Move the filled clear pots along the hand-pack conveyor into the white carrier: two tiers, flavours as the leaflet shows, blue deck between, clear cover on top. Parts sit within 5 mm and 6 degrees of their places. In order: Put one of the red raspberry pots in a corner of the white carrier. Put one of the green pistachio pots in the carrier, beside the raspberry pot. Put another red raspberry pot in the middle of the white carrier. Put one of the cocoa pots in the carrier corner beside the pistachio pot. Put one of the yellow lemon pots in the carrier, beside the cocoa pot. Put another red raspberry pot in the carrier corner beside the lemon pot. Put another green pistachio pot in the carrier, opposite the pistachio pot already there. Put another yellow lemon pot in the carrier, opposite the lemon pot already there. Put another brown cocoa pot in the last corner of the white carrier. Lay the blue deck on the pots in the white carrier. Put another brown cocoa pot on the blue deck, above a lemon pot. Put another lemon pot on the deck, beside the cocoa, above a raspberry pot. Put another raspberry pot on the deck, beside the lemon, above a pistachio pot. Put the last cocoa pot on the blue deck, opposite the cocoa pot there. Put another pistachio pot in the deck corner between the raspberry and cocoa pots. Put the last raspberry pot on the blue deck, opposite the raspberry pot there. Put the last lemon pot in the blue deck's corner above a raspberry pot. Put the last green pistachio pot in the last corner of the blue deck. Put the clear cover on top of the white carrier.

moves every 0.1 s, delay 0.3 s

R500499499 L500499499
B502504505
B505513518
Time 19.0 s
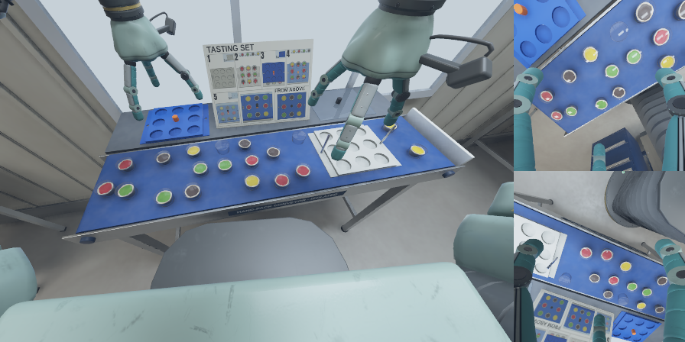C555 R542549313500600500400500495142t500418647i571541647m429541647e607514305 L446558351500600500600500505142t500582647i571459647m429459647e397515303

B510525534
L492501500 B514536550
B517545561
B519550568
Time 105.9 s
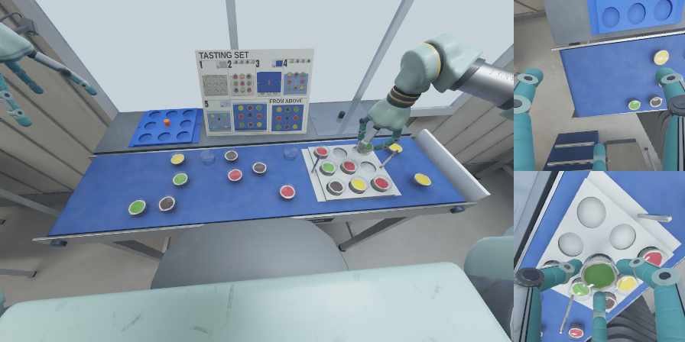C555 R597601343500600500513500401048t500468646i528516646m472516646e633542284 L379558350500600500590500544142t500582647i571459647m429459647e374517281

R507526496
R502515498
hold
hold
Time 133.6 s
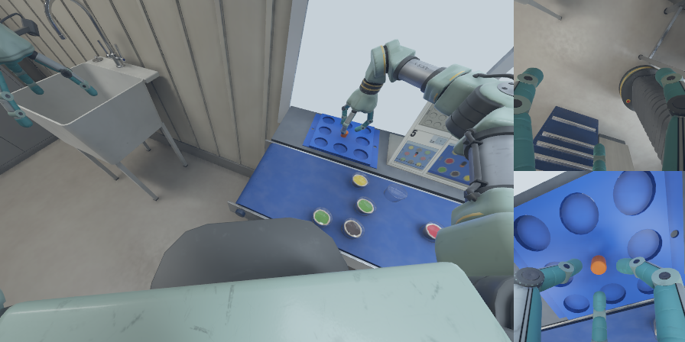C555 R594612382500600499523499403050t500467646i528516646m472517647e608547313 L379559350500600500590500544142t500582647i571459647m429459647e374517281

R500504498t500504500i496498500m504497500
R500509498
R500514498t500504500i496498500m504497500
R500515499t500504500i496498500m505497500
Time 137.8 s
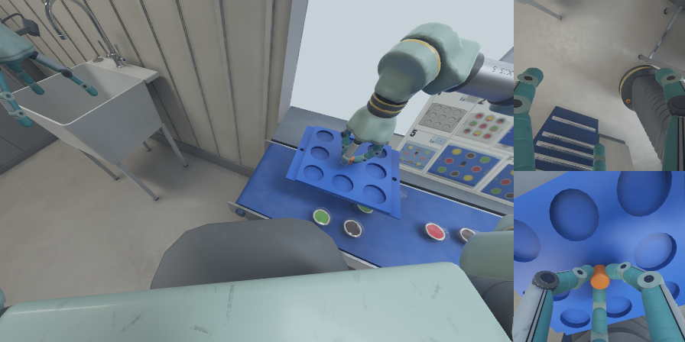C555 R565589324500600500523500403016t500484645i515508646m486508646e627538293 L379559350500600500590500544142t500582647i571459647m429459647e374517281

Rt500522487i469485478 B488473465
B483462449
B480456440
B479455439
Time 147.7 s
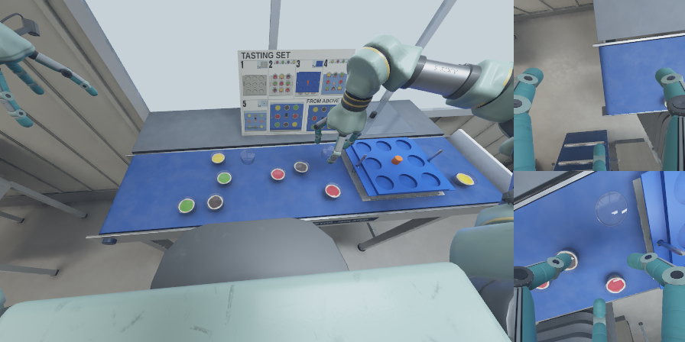C555 R555598341501600500567500426078t500453647i541523647m460524647e616541306 L379559350500600500590500544142t500582647i571459647m429459647e375517281

R484532498
R494524498
R499513498
hold
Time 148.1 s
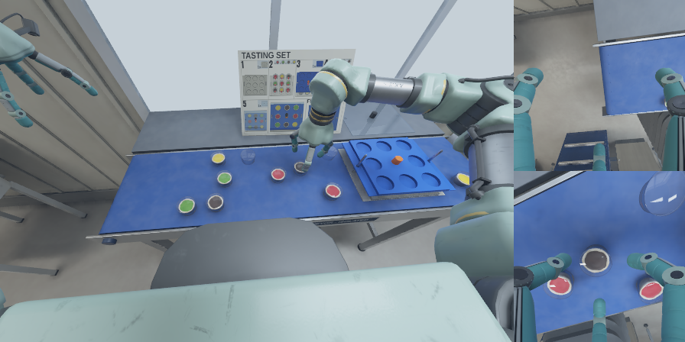C555 R542609341500600500567500426078t500453647i541523647m460524647e607548314 L379559350500600500590500544142t500582647i571459647m429459647e375517281

hold
hold
L501499499
hold
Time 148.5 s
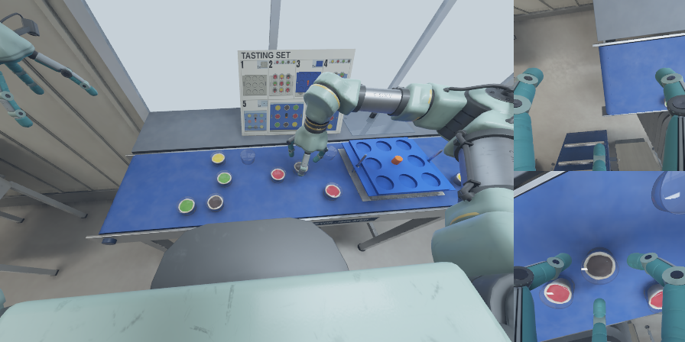C555 R542613341500600500567500426078t500453647i541523647m460524647e607550314 L379559350500600500590500544142t500582647i571459647m429459647e375517281

R501499499
hold
hold
R502500499
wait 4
R501505499t500508500i493496500m507496500
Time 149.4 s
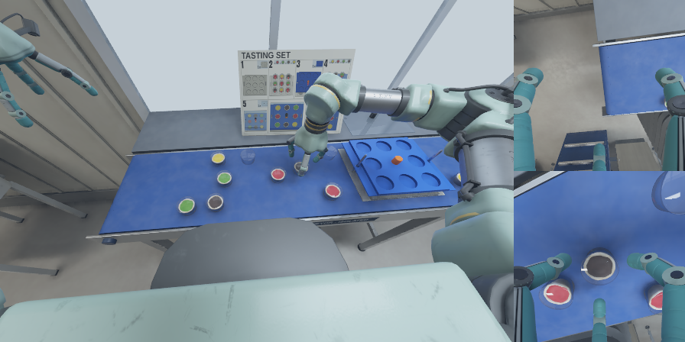C555 R542613341500600500567500426078t500453647i541523647m460524647e607550314 L379559350500600500590500544142t500582647i571459647m429459647e375517281

R502511500t500512500i490494500m510494500
R502516499t500512500i490494500m510494500
R501516499t500503499i497498499m503498499
R501511499t500511497i486492496m514492496
Rt500502499i497499499m503498499
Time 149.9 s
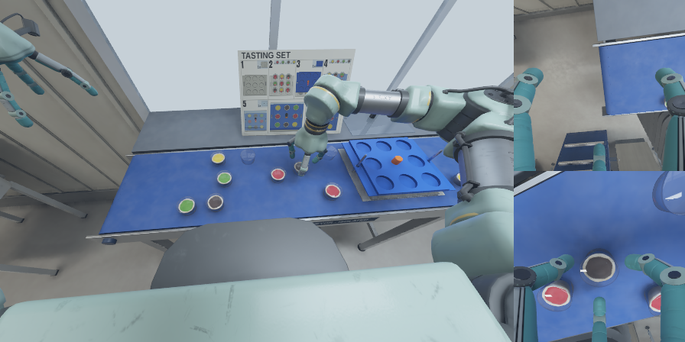C555 R542616341500600500567500426059t500463647i533519647m467519647e607552314 L379559350500600500590500544142t500582647i571459647m429459647e375517281

Rt500512498i486492496m514492496
Rt500519493i477487490m524486489
Rt500525490i471483485m530482484
R501499499t500522491i474484487m527484486
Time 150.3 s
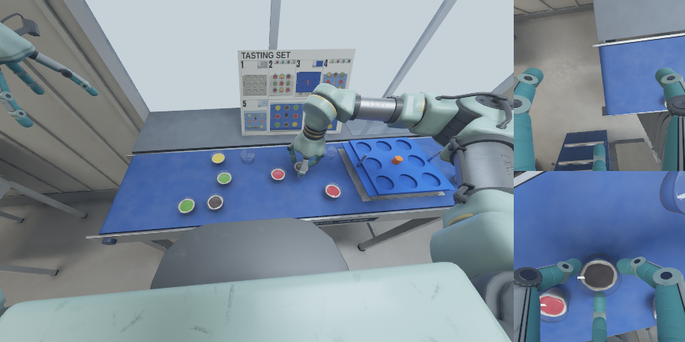C555 R542618341500600500567500426050t500467646i528517645m472517646e607553314 L379559350500600500590500544142t500582647i571459647m429459647e375517281

R501494499t500519493i477486489m524486489
R502488500t500517494i479487491m522487490
R506477503t500516495i480488492m520488492
R514468507t500515495i481488492m519488492
R529466516i482489492
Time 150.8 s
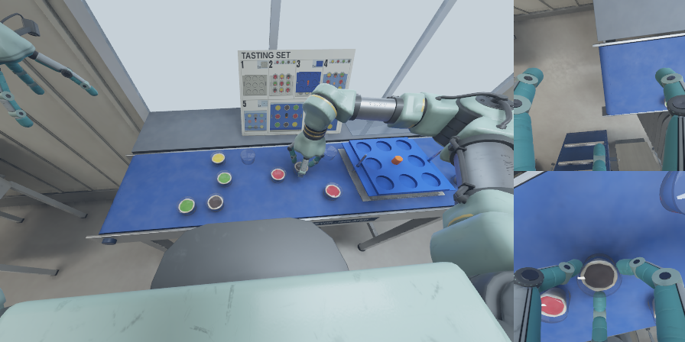C555 R542617341500600500567500426047t500468645i528516645m473516645e607553314 L379559350500600500590500544142t500582647i571459647m429459647e375517281

R544469525t500514495i482489493m518489493
R556477532i483490493m517490493
R562483536
R566488535
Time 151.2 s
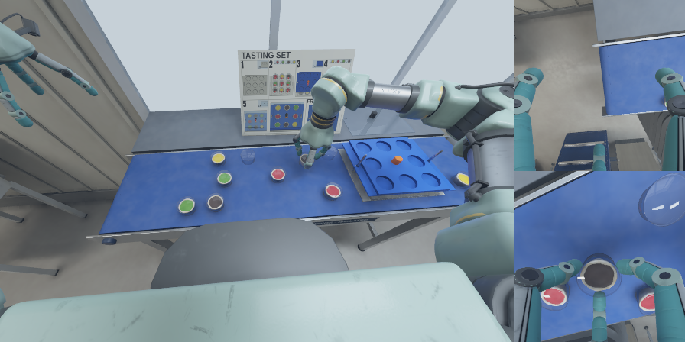C555 R552607346500600500567500426048t500468646i528516645m473516646e611547311 L379559350500600500590500544142t500582647i571459647m429459647e375517281

R568490533
R571491528
R573491522
R575491514
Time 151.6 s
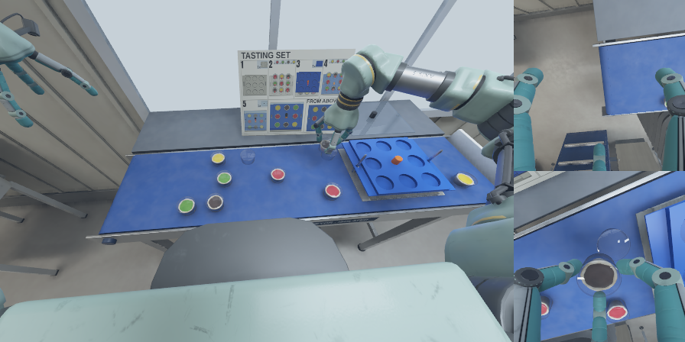C555 R572604357500600500567500426048t500468646i528516645m473516646e618543304 L379559350500600500590500544142t500582647i571459647m429459647e374517281

R576492507
R576492499
R574494493
R567498490
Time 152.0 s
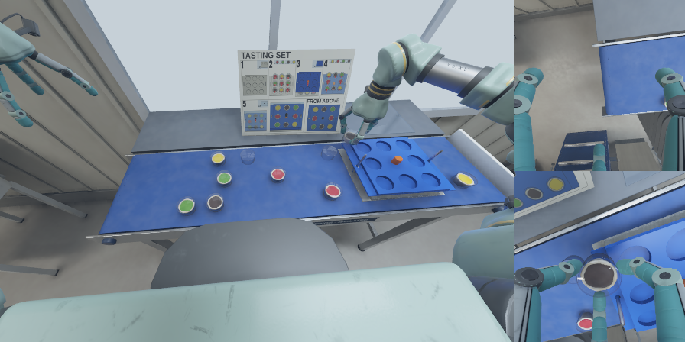C555 R592601361500600500567500426048t500468646i528516645m473516646e624541298 L379559350500600500590500544142t500582647i571459647m429459647e374517281

R556504490
R539509493
R522511496
R509509498
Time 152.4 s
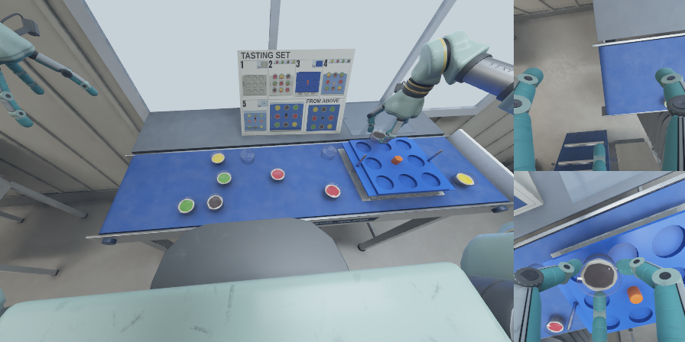C555 R614601359499600500567500426048t500468646i528516645m473516646e630541290 L379558350500600500590500544142t500582647i571459647m429459647e374517281

R503505498
hold
hold
hold
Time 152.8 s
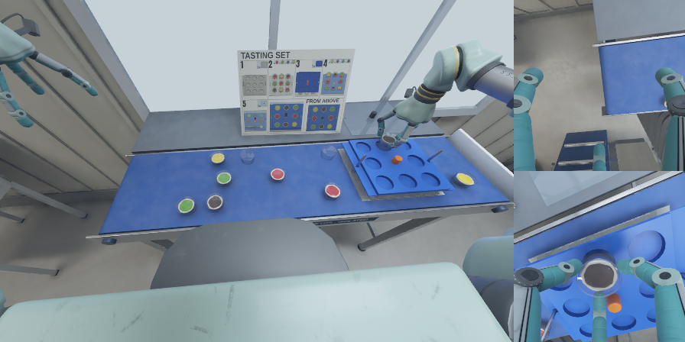C555 R620604358500600500567500426048t500468646i528516645m473516646e631543288 L379559350500600500590500544142t500582647i571459647m429459647e374517281

hold
hold
R499498499
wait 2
R498499499
R498501499
R498504499
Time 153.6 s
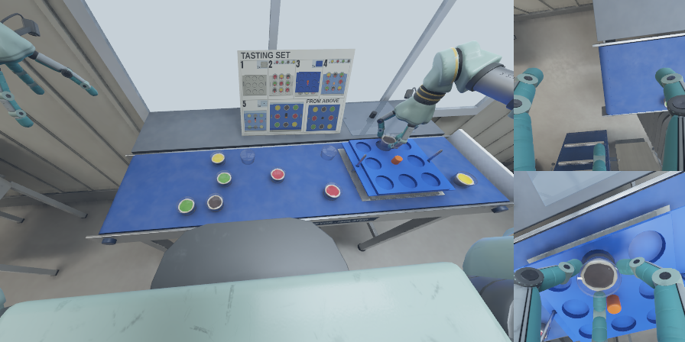C555 R620604358500600500567500426048t500468646i528516645m473516646e631543288 L379559350500600500590500544142t500582647i571459647m429459647e374517281

R498506499
R499506499
R499506499
R500505499
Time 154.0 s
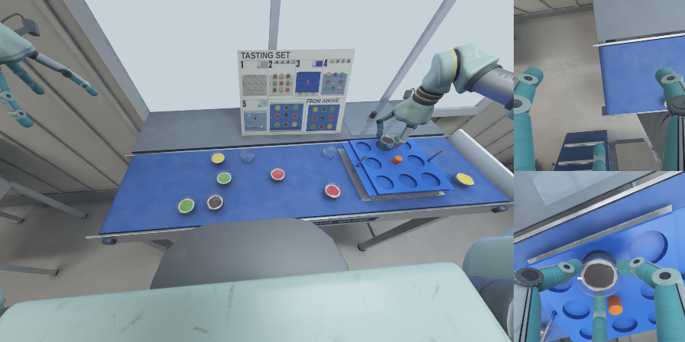C555 R619606358500600500567500426048t500468646i528516645m473516646e631544288 L379559350500600500590500544142t500582647i571459647m429459647e374517281

R500504499
R500502499
hold
hold
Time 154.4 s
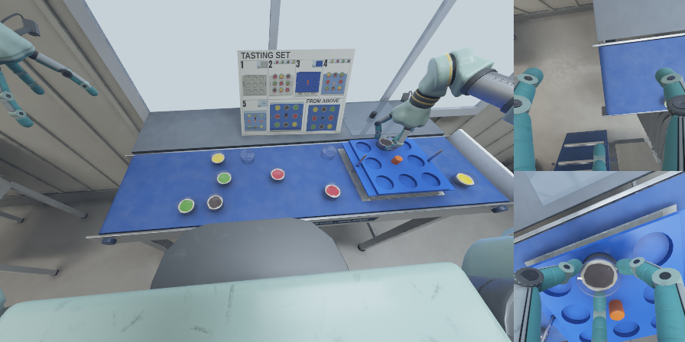C555 R619608358500600500567500426048t500468646i528516645m473516646e631544288 L379559350500600500590500544142t500582647i571459647m429459647e374517281

hold
Rt500507498i491494497m509495497
R500498499t500501500i499500500m501500500
Rt500499500i501501500m499501500
R500497499t500497500i502501500m498501500
R499493499t500496500i503501500m497501500
R498487498t500492500i507504500m492504500
R493478498t500489500i510506500m489506500
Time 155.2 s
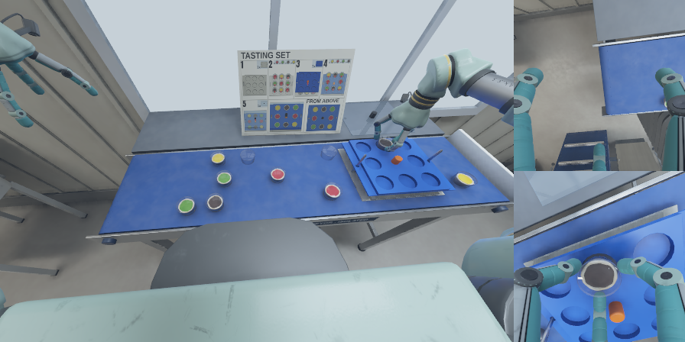C555 R619608358500600500567500426052t500466646i530517646m471517646e631545288 L379559350500600500590500544142t500582647i571459647m429459647e374517281

R485472498i509505501m491505501
R468472497t500495501
R451477496t500498501
R438486495
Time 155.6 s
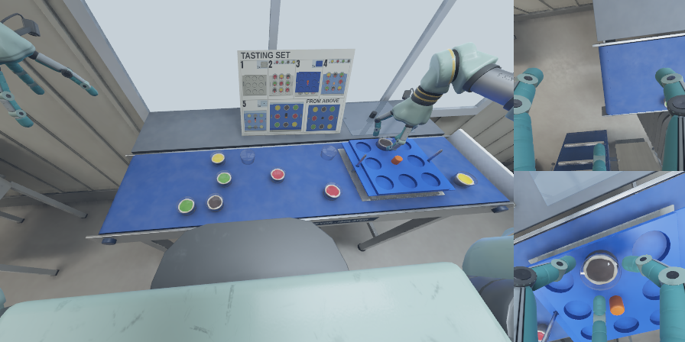C555 R618603358500600500567500426073t500455646i538522646m462522646e631542288 L379559350500600500590500544142t500582647i571459647m429459647e374517281

R430493494
R427499494
R425502494
R425504494e472498531
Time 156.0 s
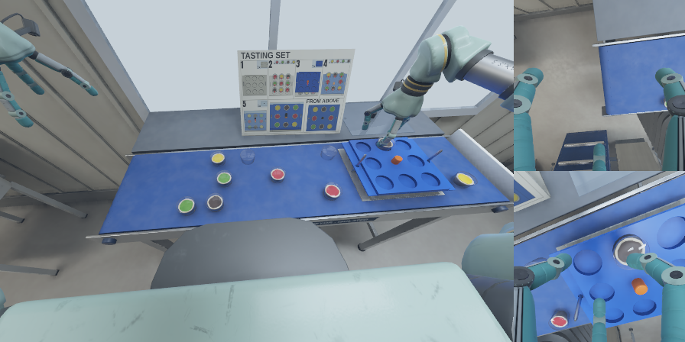C555 R601598358500600500567500426077t500453647i540523647m460523647e628540292 L379559350500600500590500544142t500582647i571459647m429459647e374517281

R425505494e468499533
R425506493e464502535
R426506493
R426506494
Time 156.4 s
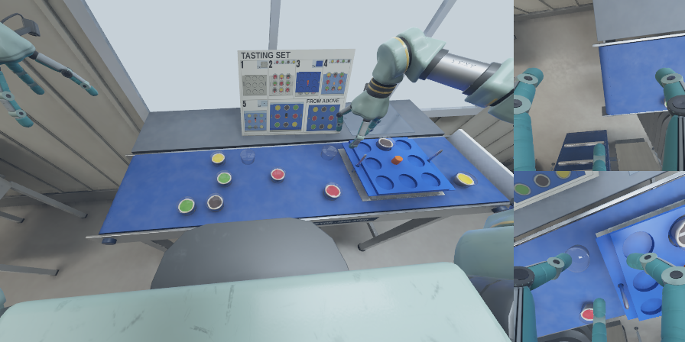C555 R577599357500600500567500426077t500453647i540523647m460523647e621539301 L379558350500600500590500544142t500582647i571459647m429459647e374517281

R426506494
R425506494
R425505494
R426505494
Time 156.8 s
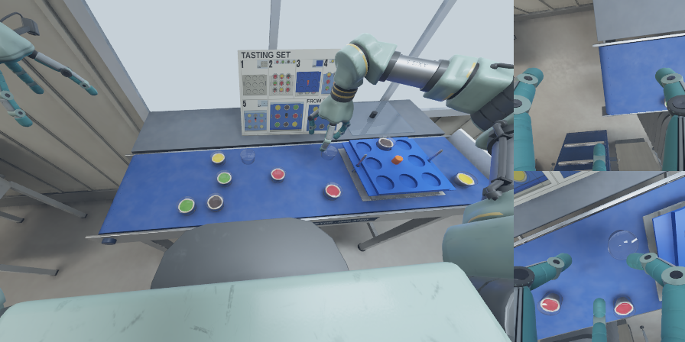C555 R554601356500600500567500426077t500453647i540523647m460523647e609541312 L379558350500600500590500544142t500582647i571459647m429459647e375517281

R426505494
R426506493
R426506493
R426506494
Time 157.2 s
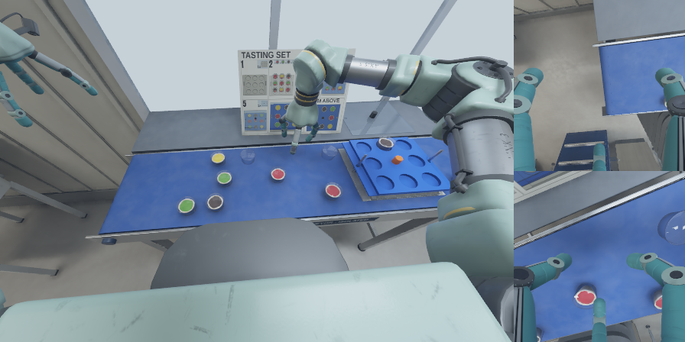C555 R527603355500600500567500426077t500453647i540523647m460523647e592542322 L379558350500600500590500544142t500582647i571459647m429459647e375517281

R427505494
R427506494
R427505494
R427506494
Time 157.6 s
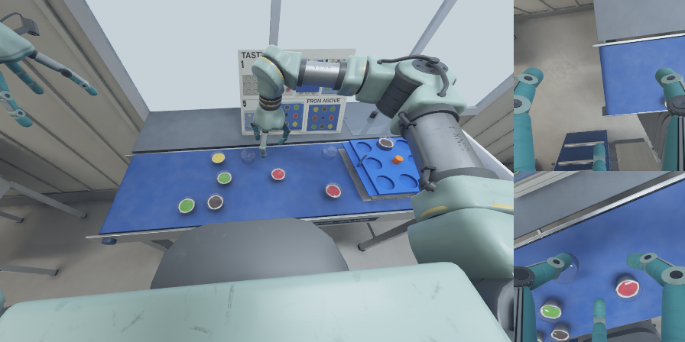C555 R506605354500600500567500426077t500453647i540523647m460523647e572544329 L379558350500600500590500544142t500582647i571459647m429459647e375517281

R429506494
R436508494
R446509495e442513492
R463511496
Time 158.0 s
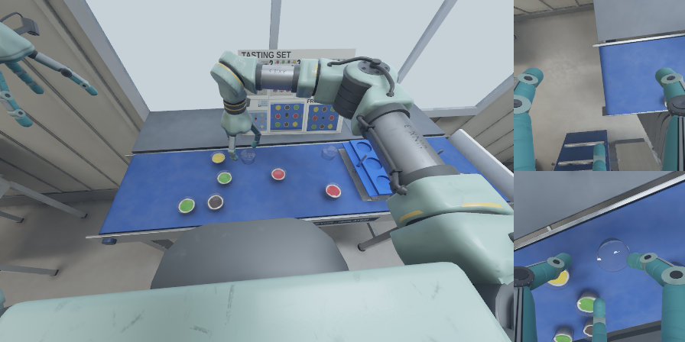C555 R483607353501600499567499426077t500453647i540523647m460523647e550545331 L379558350500600500590500544142t500582647i571459647m429459647e375517281

R479511497
R492509498
R498505498
hold
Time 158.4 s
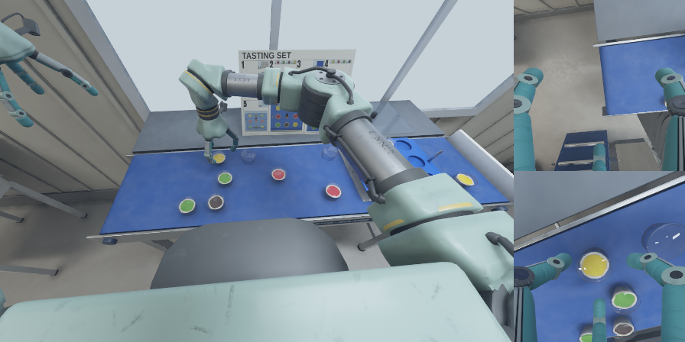C555 R469612353500600500567499426077t500453647i540523647m460523647e535549329 L380559350500600500590500544142t500582647i571459647m429459647e375517281

hold
hold
hold
hold
R502498499
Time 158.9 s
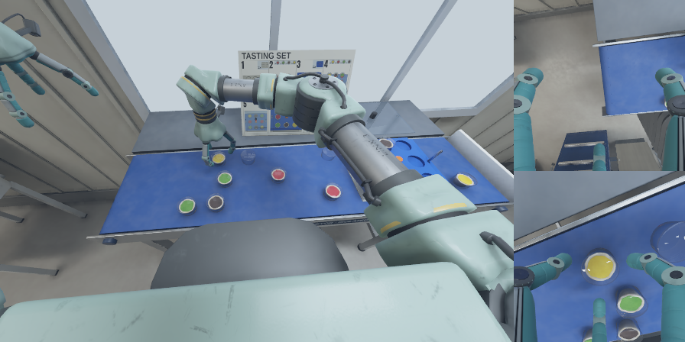C555 R468613353500600500567500426077t500453647i540523647m460523647e534551329 L380559350500600500590500544142t500582647i571459647m429459647e375517281

R503498499
hold
hold
hold
R502505499t500504500i496498500m504498500
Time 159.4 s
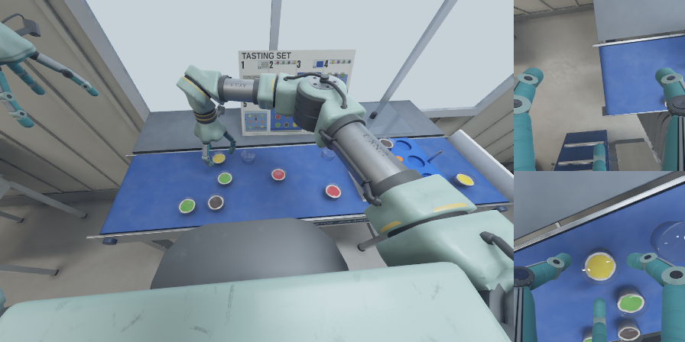C555 R468613353500600500567500426077t500453647i540523647m460523647e535551329 L380559350500600500590500544142t500582647i571459647m429459647e375517281

R503512499t500512500i489494500m510494500
R503517499t500512500m511494500
R502516499t500502499i498499499m502499499
R501511499t500509498i490494497m511494497
Rt500504500i497498500m503498500
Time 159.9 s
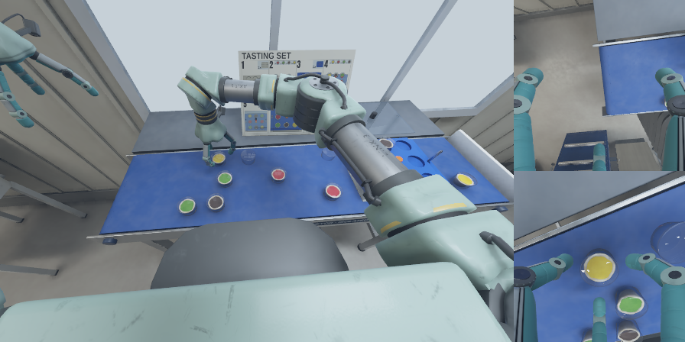C555 R468615353500600500567500426064t500460647i535520647m465520647e535553329 L380559350500600500590500544142t500582647i571459647m429459647e375517281

Rt500510498i489494497m511493497
Rt500516495i480489492m520488492
Rt500520492i476486488m525485488
R502498498t500516494i480488492m521488491
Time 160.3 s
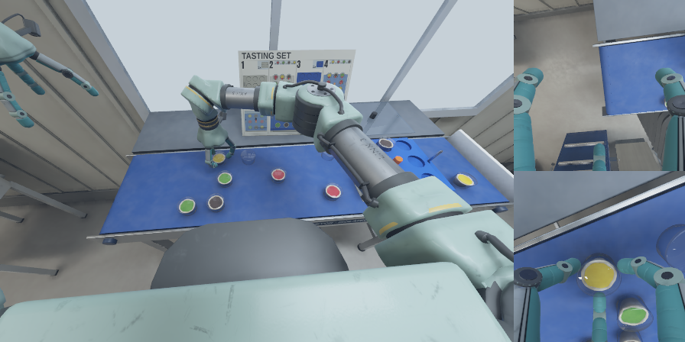C555 R468619353500600500567500426050t500467646i529516646m472517646e535554329 L380559350500600500590500544142t500582647i571459647m429459647e375517281

R502493498t500514495i483490493m518489492
R502486499t500512496i485491495m516490494
R506475499t500511496i486492495m515491494
R514466500m514491494
